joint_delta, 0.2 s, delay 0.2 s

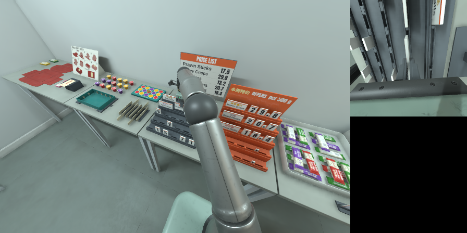R joints -48 49 -23 60 18 73 -63, 572 392 153, 0 0 -100, 100 1 0, 5. Torso joints 532. Base. Camera 5 184 684, 62 28 -73, 42 -91 0

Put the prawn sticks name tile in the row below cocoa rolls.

R497378466683489448430495 B500500500
